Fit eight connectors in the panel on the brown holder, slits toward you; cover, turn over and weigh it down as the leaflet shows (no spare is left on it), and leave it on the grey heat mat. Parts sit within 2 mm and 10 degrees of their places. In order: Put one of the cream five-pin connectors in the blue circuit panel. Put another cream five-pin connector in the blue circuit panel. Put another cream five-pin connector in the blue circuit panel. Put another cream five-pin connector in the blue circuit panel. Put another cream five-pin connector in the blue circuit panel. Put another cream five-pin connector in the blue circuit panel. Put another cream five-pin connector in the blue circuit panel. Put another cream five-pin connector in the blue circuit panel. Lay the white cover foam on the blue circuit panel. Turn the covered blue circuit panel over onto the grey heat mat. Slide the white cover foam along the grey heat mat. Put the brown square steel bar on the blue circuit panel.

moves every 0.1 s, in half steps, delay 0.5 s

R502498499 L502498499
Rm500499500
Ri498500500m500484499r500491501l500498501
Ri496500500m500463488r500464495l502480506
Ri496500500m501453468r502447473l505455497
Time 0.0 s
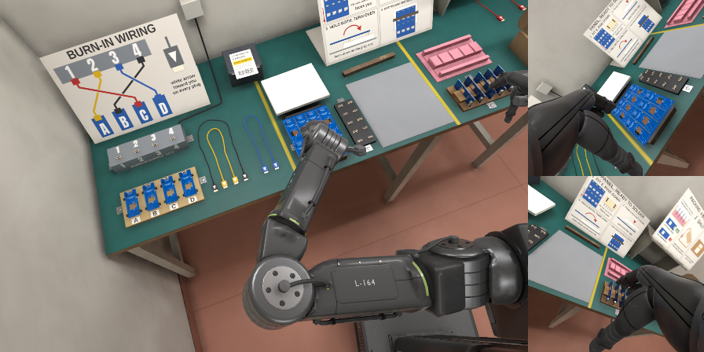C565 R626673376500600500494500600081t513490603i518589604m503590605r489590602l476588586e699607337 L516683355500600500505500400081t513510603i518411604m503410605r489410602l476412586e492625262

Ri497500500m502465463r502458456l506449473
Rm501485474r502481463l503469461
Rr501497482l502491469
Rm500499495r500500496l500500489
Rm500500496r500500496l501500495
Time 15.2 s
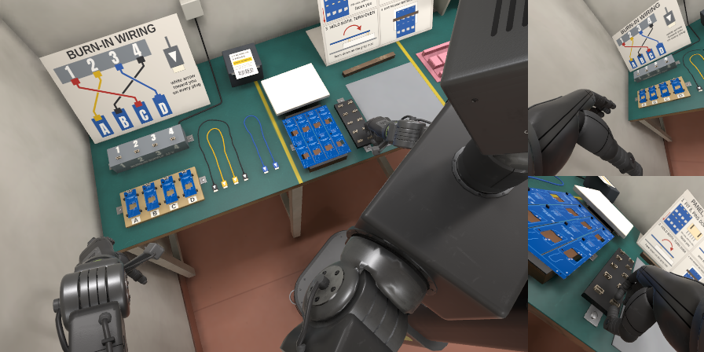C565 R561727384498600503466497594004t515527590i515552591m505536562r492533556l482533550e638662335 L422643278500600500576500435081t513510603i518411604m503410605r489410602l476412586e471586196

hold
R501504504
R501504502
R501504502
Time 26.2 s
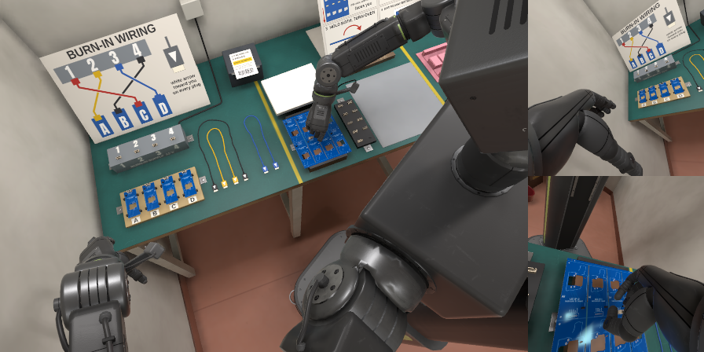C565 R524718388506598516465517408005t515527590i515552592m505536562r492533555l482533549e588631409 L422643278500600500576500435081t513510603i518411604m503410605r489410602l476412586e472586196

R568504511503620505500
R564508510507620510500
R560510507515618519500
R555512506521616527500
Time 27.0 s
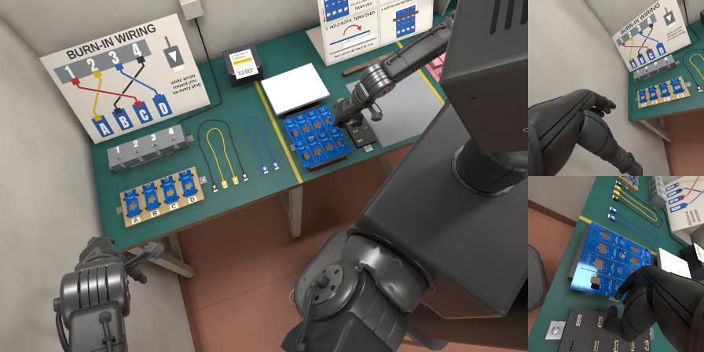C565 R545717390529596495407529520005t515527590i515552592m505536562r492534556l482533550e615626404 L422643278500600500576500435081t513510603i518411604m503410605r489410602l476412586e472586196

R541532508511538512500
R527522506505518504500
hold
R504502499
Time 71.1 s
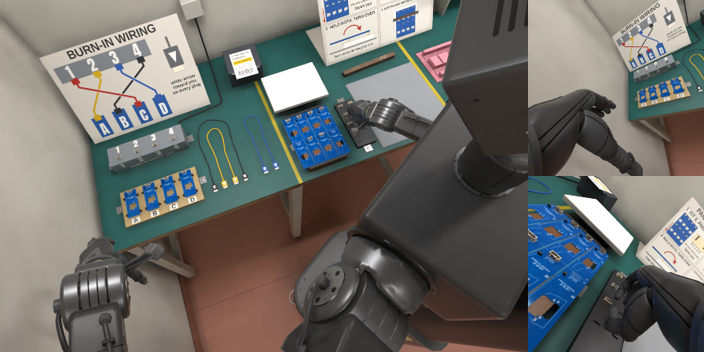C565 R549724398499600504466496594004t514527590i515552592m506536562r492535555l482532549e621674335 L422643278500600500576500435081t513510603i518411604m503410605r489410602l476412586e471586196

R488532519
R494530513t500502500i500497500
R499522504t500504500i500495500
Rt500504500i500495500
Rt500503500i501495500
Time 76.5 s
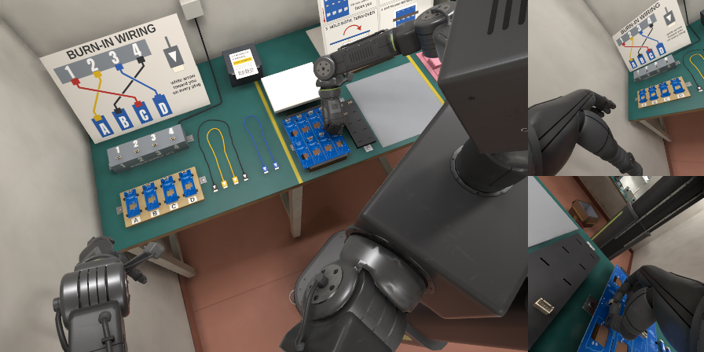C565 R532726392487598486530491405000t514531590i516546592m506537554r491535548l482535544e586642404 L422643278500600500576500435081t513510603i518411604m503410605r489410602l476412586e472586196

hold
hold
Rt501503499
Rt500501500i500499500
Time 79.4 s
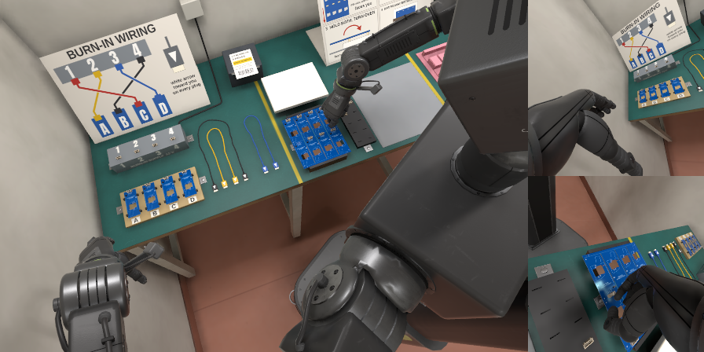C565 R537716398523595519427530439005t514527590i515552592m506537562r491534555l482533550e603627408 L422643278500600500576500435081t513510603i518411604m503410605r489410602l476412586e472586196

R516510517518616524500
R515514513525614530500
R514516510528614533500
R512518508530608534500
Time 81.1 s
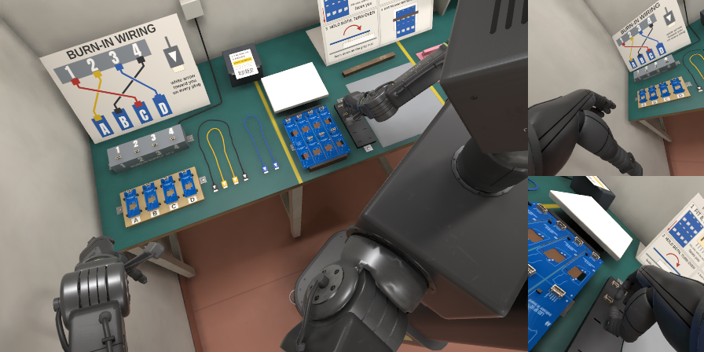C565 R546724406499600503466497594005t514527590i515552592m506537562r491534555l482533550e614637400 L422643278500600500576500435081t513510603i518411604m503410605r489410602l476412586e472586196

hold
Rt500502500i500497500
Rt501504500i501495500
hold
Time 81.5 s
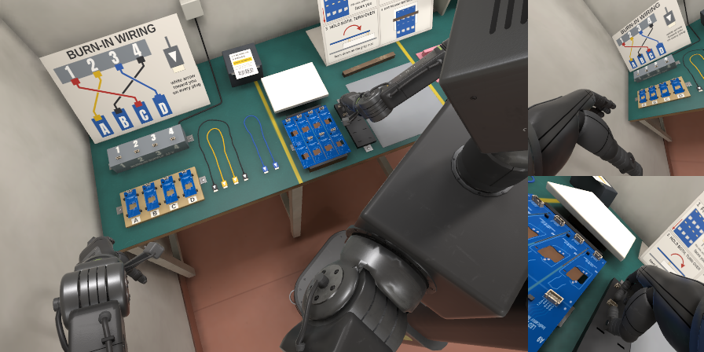C565 R544729409499600504466496594005t514527590i515552592m506537562r491534555l482533550e612640400 L422643278500600500576500435081t513510603i518411604m503410605r489410602l476412586e472586196

Rt500503501i500496501
Rt500500501
Rt500500499i500499499
R502500499t501502498i501497498m500500497r500500497l501501498
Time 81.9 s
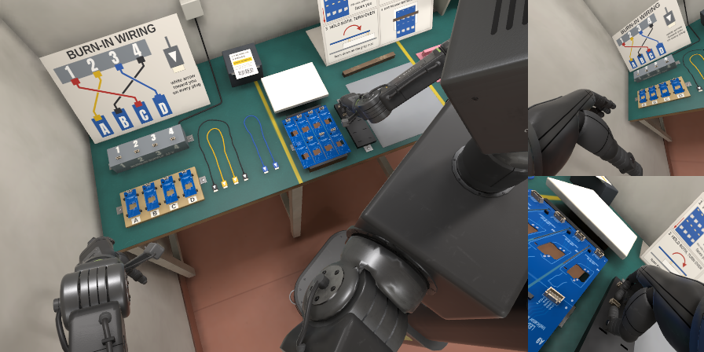C565 R544730410499600504466496594004t514527590i515551591m506537562r491534555l482533550e611641399 L422643278500600500576500435081t513510603i518411604m503410605r489410602l476412586e472586196

R502492499
R501478496t500504499i500496499
R490458491499500502500m500500497r500500498l500500498
R475448480499500504500r500500498
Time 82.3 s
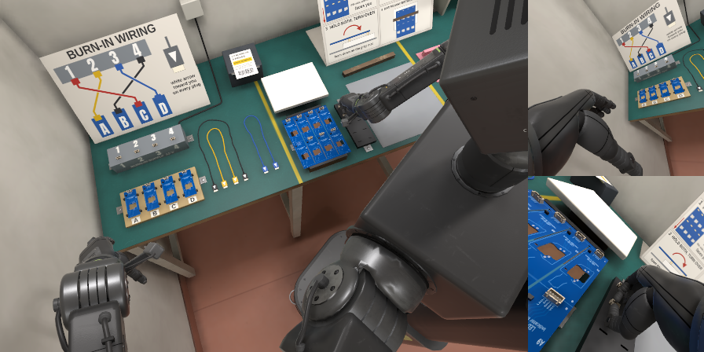C565 R544730410499600504466496594000t514530591i516546592m506537562r491534555l482533550e611641400 L422643278500600500576500435081t513510603i518411604m503410605r489410602l476412586e471586196

R449456462500502506500t501504498i501496498m500500497r500500498l500500498
R426476445499502510500m500500497r500500498l500500498e454534501
R409492434499504512500r500501498e435552495
R403498432498504514500
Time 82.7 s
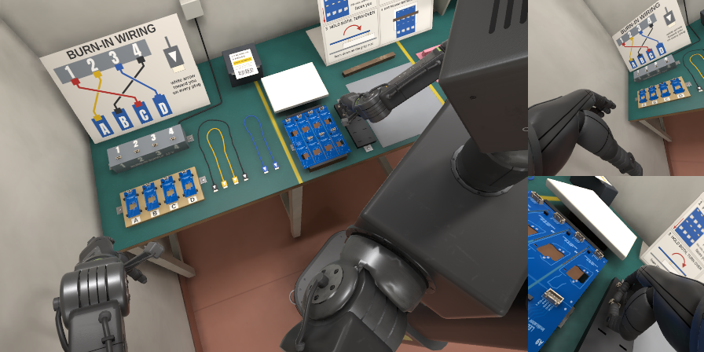C565 R544729410499600504466496594000t515531590i516545591m506537559r491534553l482533548e612640400 L422643278500600500576500435081t513510603i518411604m503410605r489410602l476412586e472586196

R404498430498504514500
R406496429498502514500
R419496437499502512500e468594430
R437498452500502508500e501612396
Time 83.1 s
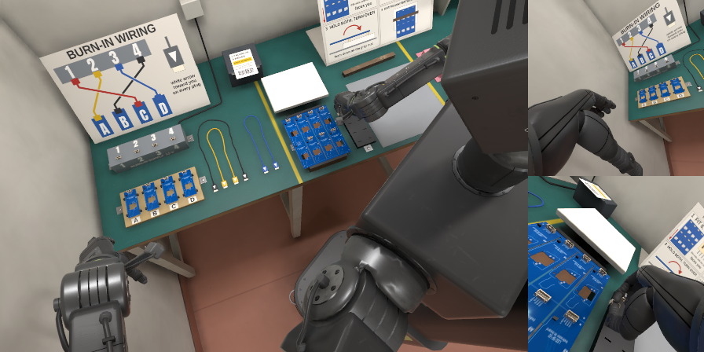C565 R537722404496600503467495594000t515531590i516545592m506537556r492534550l482533545e609641400 L422643278500600500576500435081t513510603i518411604m503410605r489410602l476412586e472586196

R458500467500504506500e517608384
R466502473502504507500e505582399
R469512476e494558421
R474526482501502504500e488538442
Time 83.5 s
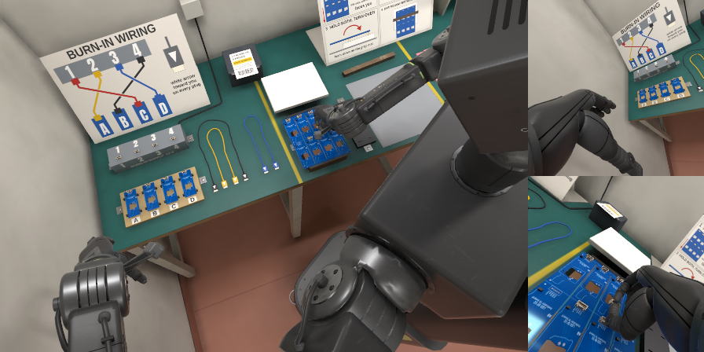C565 R519721392488599502469494595000t515531590i516545592m506537554r492535549l482533545e596651398 L422643278500600500576500435081t513510603i518411604m503410605r489410602l476412586e472586196

R484526489
R495516494501500502500
hold
hold
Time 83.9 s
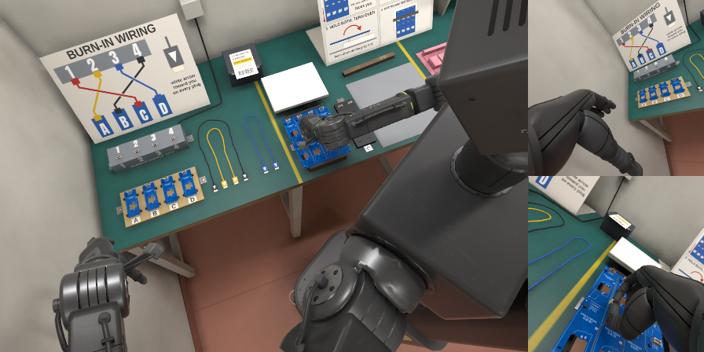C565 R509721385484599502471493595000t515531590i516545592m506537554r492535549l482533545e596668381 L422643278500600500576500435081t513510603i518411604m503410605r489410602l476412586e472586196

hold
hold
R501502504
R500504506
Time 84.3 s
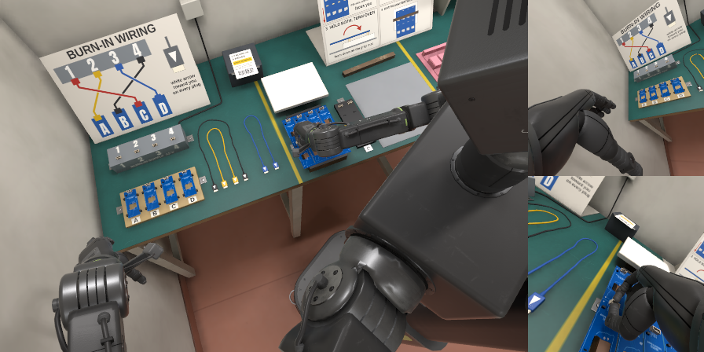C565 R505725382482598502472493596000t515531590i516545592m506537554r492535549l482533545e594673373 L421643278500600500576500435081t513510603i518411604m503410605r489410602l476412586e472586196

R500506506
R501504504
hold
R503500505
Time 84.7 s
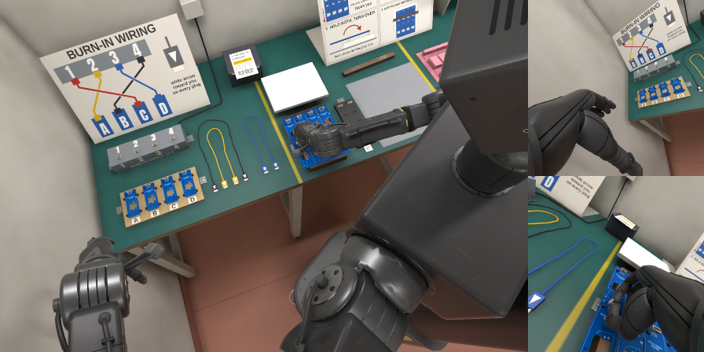C565 R505725382482598503472492596000t515531590i516545592m506537554r492535549l482533545e594673373 L422643278500600500576500435081t513510603i518411604m503410605r489410602l476412586e472586196

hold
hold
R504500501
R506500500
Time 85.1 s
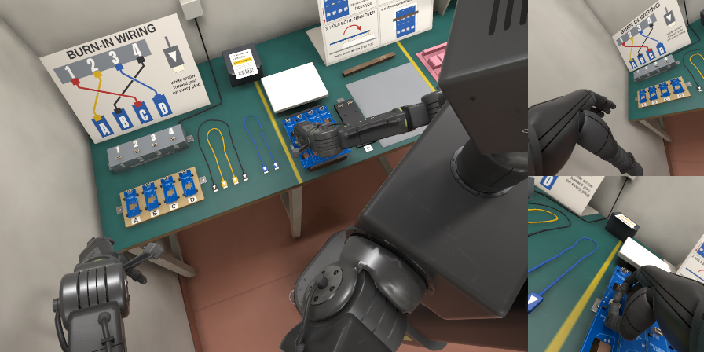C565 R505726383482598503472492596000t515531590i516545592m506537554r492535549l482533545e594673373 L422643278500600500576500435081t513510603i518411604m503410605r489410602l476412586e472586196

hold
R506500500
R504502499
hold
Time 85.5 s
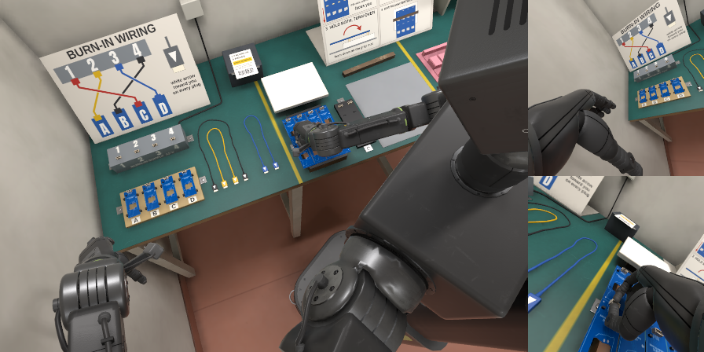C565 R505726384482598503472492596000t515531590i516545592m506537554r492535549l482533545e594673373 L422643278500600500576500435081t513510603i518411604m503410605r489410602l476412586e472586196

R502502501
hold
R502500501
hold
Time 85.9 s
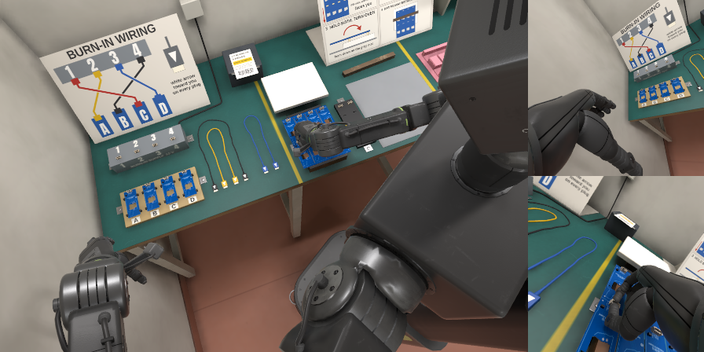C565 R505726384482598503472492596000t515531590i516545592m506537554r492535549l482533545e594673373 L422643278500600500576500435081t513510603i518411604m503410605r489410602l476412586e472586196

hold
Rt500502500i500498499
Rt500499500i500499500
Ri500501500
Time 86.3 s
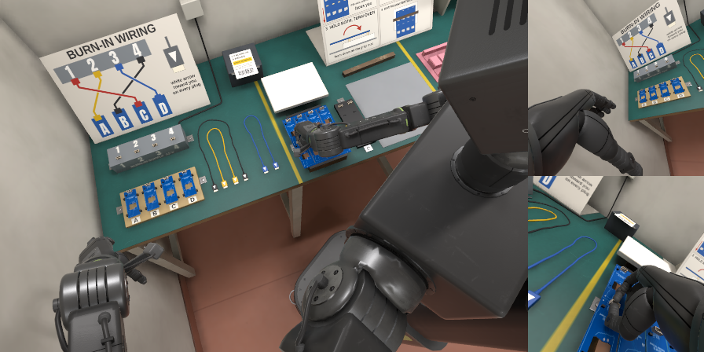C565 R505726384482598503472492596000t515531590i516545592m506537554r492535549l482533545e594673373 L422643278500600500576500435081t513510603i518411604m503410605r489410602l476412586e472586196

Rt500498500i500502500
Rt500498500i500503500
Rt500497500i500503500
Rt500497500
hold
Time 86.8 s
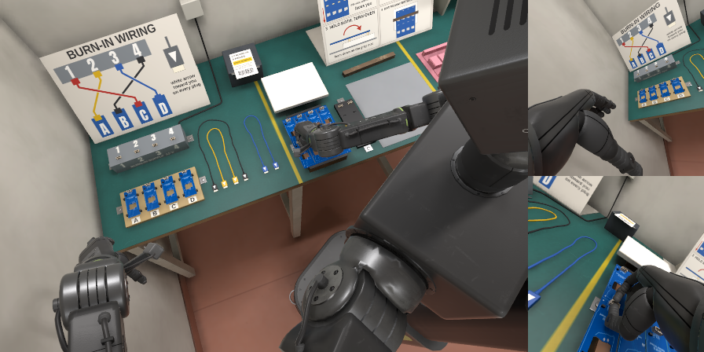C565 R505726384482598503472492596000t515530590i516545592m506537554r492535549l482533545e594673373 L422643278500600500576500435081t513510603i518411604m503410605r489410602l476412586e472586196

Ri500501500
hold
R502492501
R502480501
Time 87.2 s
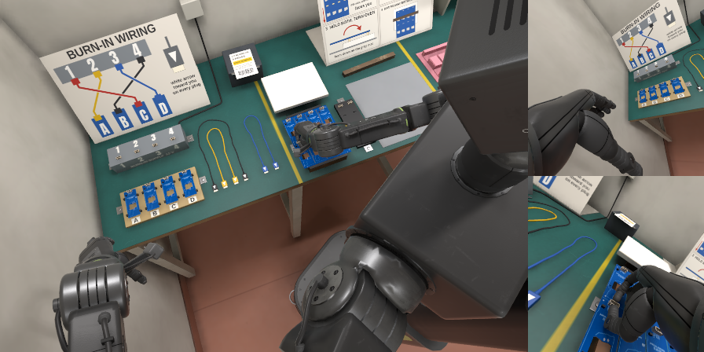C565 R505726384482598503472492596002t515528590i516548592m506537554r492535549l482533545e594673373 L422643278500600500576500435081t513510603i518411604m503410605r489410602l476412586e472586196

R516466501499500498500i499502500m500500502r500500502l500500501
R540456499500498494500t500501500m500499505l500500502e539502487
R569454499499496489500m500500505l500500503e569514443
R596460501498494485500m499500505r500500502e588522407
R612466504499496483500l500500502e594514394
R617470505499496481500r500500502e589504397
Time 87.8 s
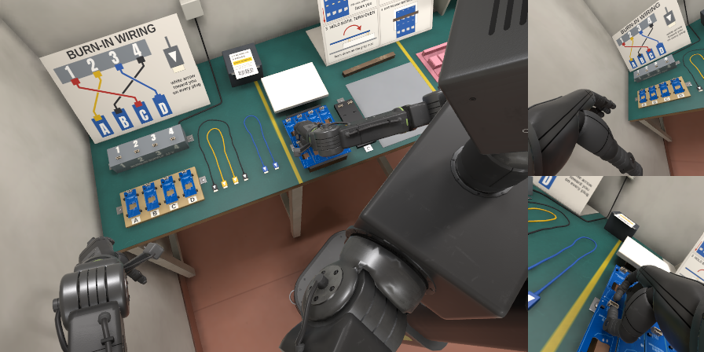C565 R505725384482598503472492596005t515526590i516550592m506537554r492535549l482533545e594673374 L422643278500600500576500435081t513510603i518411604m503410605r489410602l476412586e472586196

R608474507499496481500m500500501l500500501e575494409
R593478504501496484500r500500502l501500501e561490428
R566484503501498488500e542490450
R537492501l501500501e521494473
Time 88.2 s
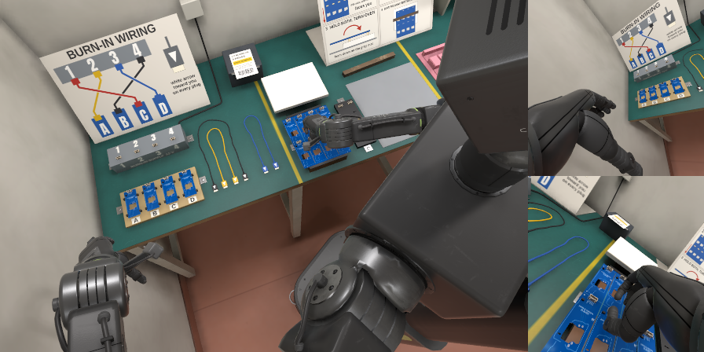C565 R514718384487599501469495595005t515527590i515552592m506537560r492535551l482533547e604675367 L421643278500600500576500435081t513510603i518411604m503410605r489410602l476412586e472586196

R516498501r500499501e508498488
Re501500496
hold
hold
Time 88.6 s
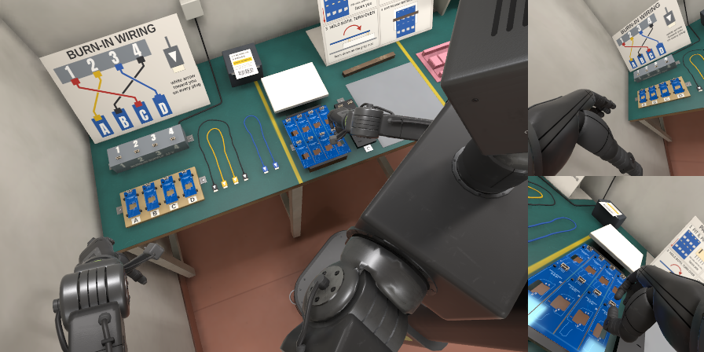C565 R533713384497600500466499594005t515527590i515552592m505536562r492535554l482533549e618674351 L422643278500600500576500435081t513510603i518411604m503410605r489410602l476412586e471586196

Rt500499501i500501501m500500501
Rt500494507i499508508m500501510r500499504l500499501
Rt500481514i500522513m499508527r499501521l501498512
Rt499471512i500531510m498532539r497522542l499507532
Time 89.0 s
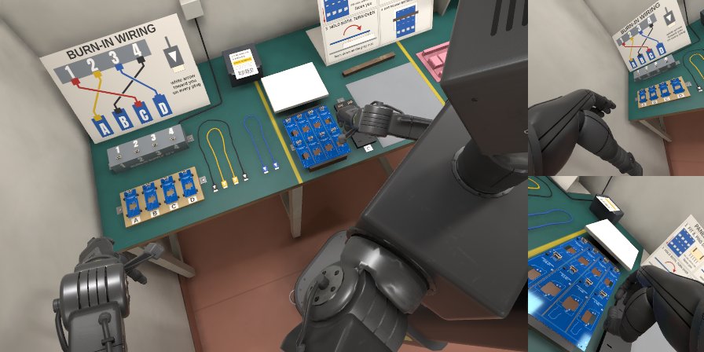C565 R538712384500600500466500594005t515527590i515552592m505536562r492534555l482533550e621673348 L422643278500600500576500435081t513510603i518411604m503410605r489410602l476412586e471586196

Rt500472506i503524504m499550531r498549541l496535539
Rt498482500i503512500m499544515r499549524l493555522
Rt499491499i503506499m500522502r500530506l493545504
Rt499496499m500509499r500514499l499520496
Rr500509498l501506497
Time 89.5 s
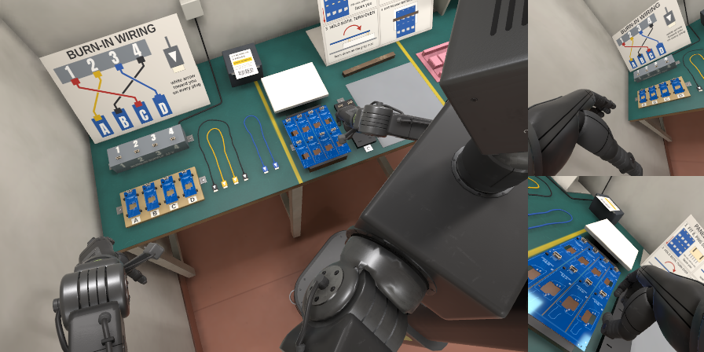C565 R538712384500600500466500594027t515515601i514568604m504539582r491532569l483531558e621673348 L422643278500600500576500435081t513510603i518411604m503410605r489410602l476412586e471586196

Rl501504498
Rt500499500r500503499
Re493508475
Re482518441
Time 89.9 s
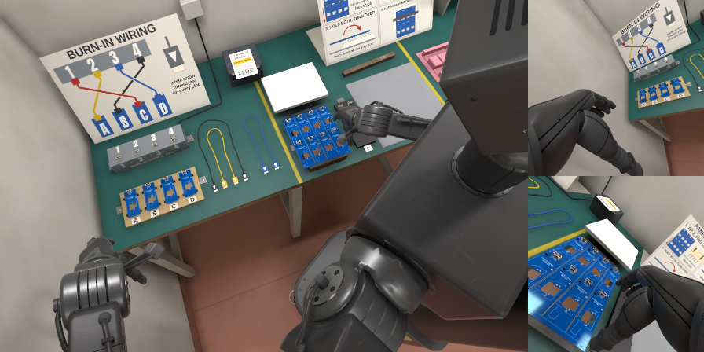C565 R538712384500600500466500594081t513491604i517588605m503587605r490583604l475583588e621673348 L422643278500600500576500435081t513510603i518411604m503410605r489410602l476412586e471586196

Re471522412
Re462522401
Rt500501500i500499500m500498500r500499500e455518399 Lm500501500r500501500
R502490509515478498500t500506501i500494501m500493500r500493500l500496502e486502435 L517508513499504498500t500499500i500501500m500501500r500505500l500503502
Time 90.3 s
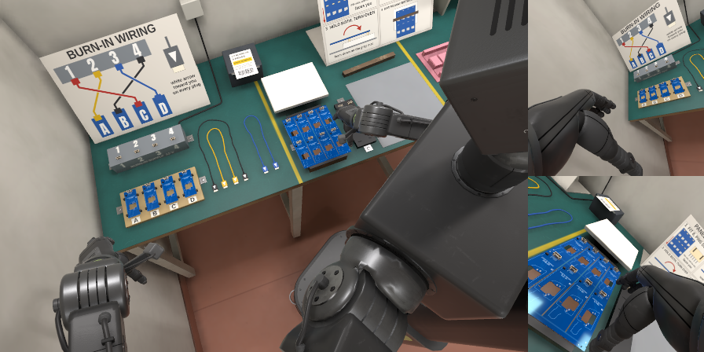C565 R538712384500600500466500594081t513489603i518589604m503590605r489590602l476588586e621673348 L422643278500600500576500435081t513510603i518411604m503410605r489410602l476412586e471586196

R502478521539448495500t500511501i500489501m500488500r500488500l500491504e542478498 L539522532499510496500t500488503i500506502m500503501r500504500
R503466532564420489500t500515501i500486501m500487501r500488500l500492504 L568540560498518493500t500498501i500502501m500503500r500502500l500501501
R506464537575408487500t499513500i500488500m500487500r500488500 L593556581496526493500t500499501i500502501m500503500l500501500
R504464535580404484500t499512500i500489500m500488500r500487500l501493502 L608566594495532490500
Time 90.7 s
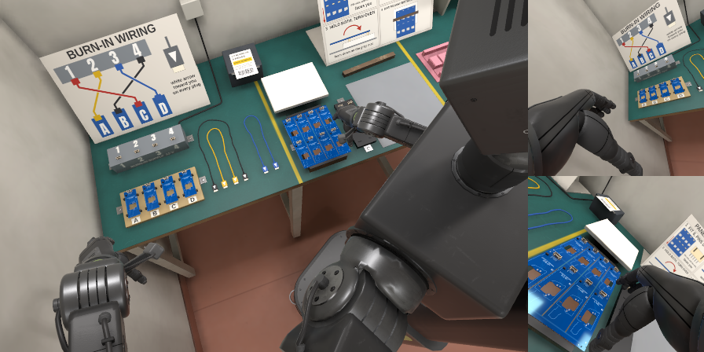C565 R538712384500600500466500594081t513489603i518589604m503590605r489590602l476588586e617677336 L422643278500600500576500435081t513510603i518411604m503410605r489410602l476412586e471586196

R504466535580406482500t500512500i500489500m500488500r500488500l501488502e587428582 L611572599496536491500
R503472534583408479500t500504500i500499500m500499500r500494500 L611572599498538491500
R504478537586412475500t501508500i500497500m500499500r500496500l500492500 L612572600500538494500e456666591
R506484537591414473500t500502500i500496500m500496500r500497500l500497500 L614572600501540496500e464628600
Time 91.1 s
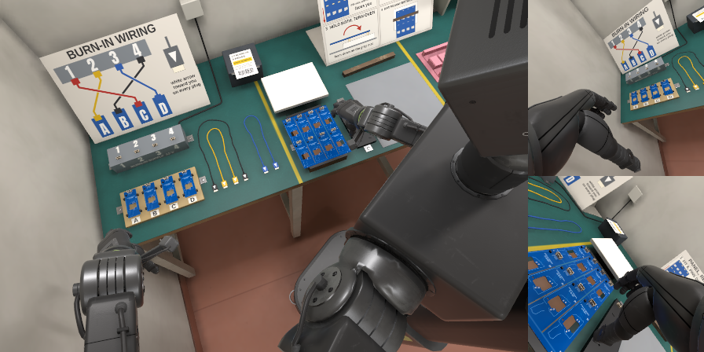C565 R538708389501597524439481577061t513503605i518576606m503577605r489577602l476580590e620674331 L429648284503600499571497430078t513505605i518414605m503414606r490414602l476415587e469590197

R509488540591418473500t500503500m500495500l500496500 L618572601502540499500e466590603
R508492542592420471500i500499500m500499500l500498500 L619572599504542499500e471570606
R510498543593422469500t500507499i500497499m500499499 L617572597508542502500e483572608
R510502545593424467500t500501500i500499500m500499500 L616572596512542503500e500582606
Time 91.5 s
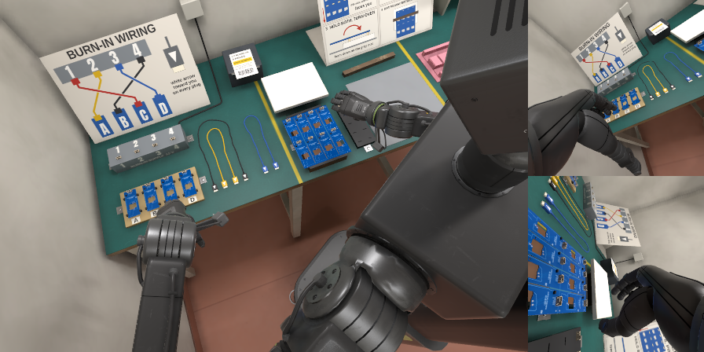C565 R538701396486575565407467519041t513513605i518567606m503567605r490565602l477568592e636663345 L448661301508600495555492417079t513506604i518415606m503415605r490414602l477418589e458617206

R510508545593424467500t500499500 L614572594513542504500
R509510546594424465500 L616572595515542505500
R508512550594424465500 L616574595519542508500
R506514552592424462500 L605586589519536508500
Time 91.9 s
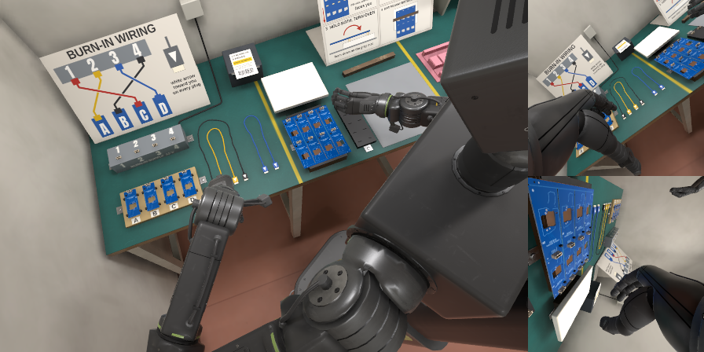C565 R538698404458537583409491459034t513517605i518563606m503563605r490562602l477564592e641656350 L468673318507600494533492406079t513506604i518415606m503415605r490414602l477418589e452636224

R505518556590424462500 L588602578515528506500
R505522556588422457500 L560608557512518503500
R502524557585422452500 L533600537
R500528556580420448500 L514572517
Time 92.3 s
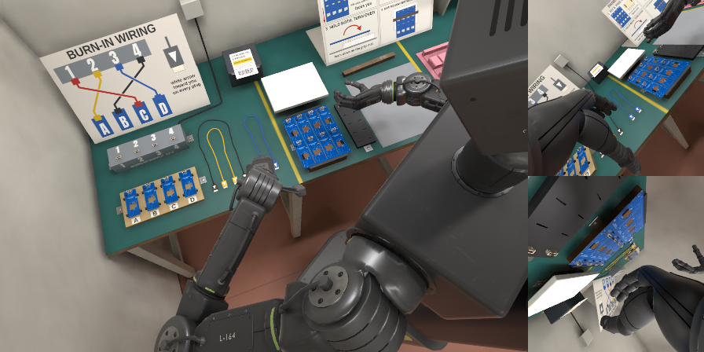C565 R538698412427505568440541432032t513518604i518561606m503562605r490562602l477564592e636662349 L488686335504600500508500400079t513506604i518415606m503415605r490414602l477418589e453651243

R500530558575418443500 L503540503
R500534558568420439500 L499516498
R498534558560424436500
R499526546542442448500
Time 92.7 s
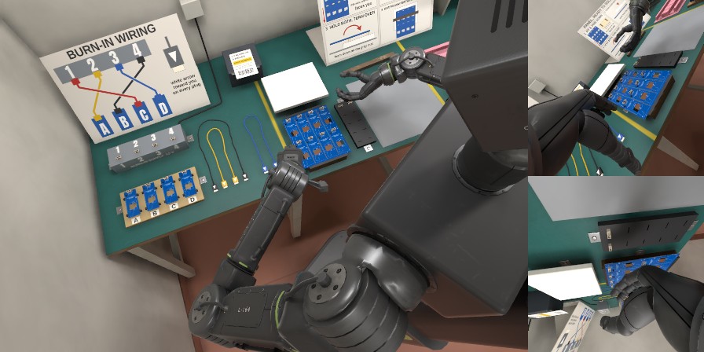C565 R539702421404499527485585449032t513517604i518561606m503562605r490562602l477564592e632660364 L502703349501600508492508401079t513506604i518415606m503415605r490414602l477418589e463663255

R500512527524468467500
hold
R501498498503498497500
hold
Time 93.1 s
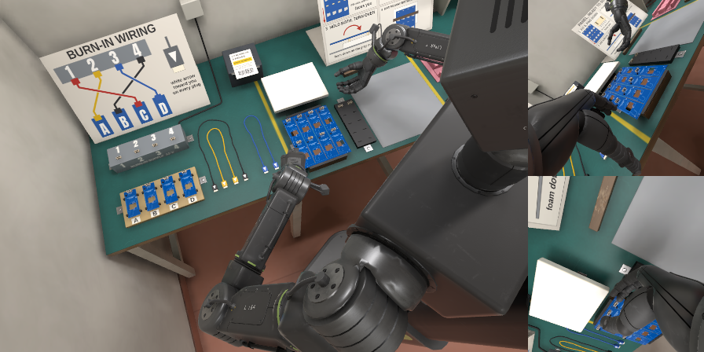C565 R538709429406530485531595495032t513517604i518561606m503562605r490562602l477564592e625652383 L503710350501600509491509401079t513506604i518415606m503415605r490414602l477418589e466667256

hold
hold
hold
R499498496
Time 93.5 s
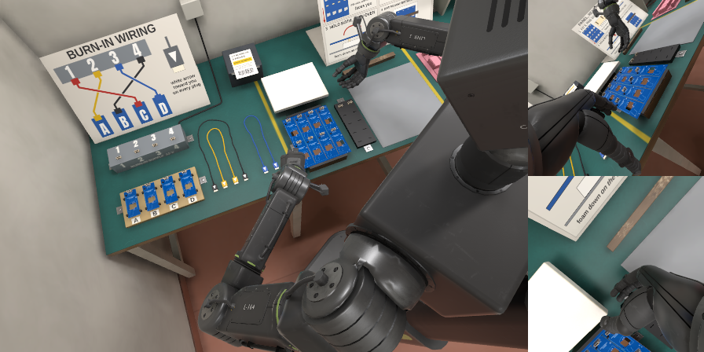C565 R539712434418550472547587516032t513517604i518561606m503562605r490562602l477564592e617649391 L503710350501600509492509401079t513506604i518415606m503415605r490414602l477418589e467667256

R498498493 L499498496
R496498493
hold
hold
